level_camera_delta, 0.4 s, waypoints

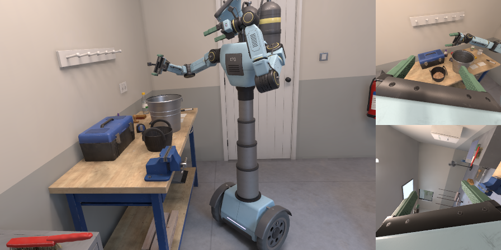R -213 103 1638, -13 -11 -99, -41 91 -5, 110. L 125 -29 1364, -85 27 45, 51 26 82, 110. Camera 1506, -3 30 95, 100 9 0

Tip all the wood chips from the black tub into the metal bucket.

R534551468471514461500 L500500500
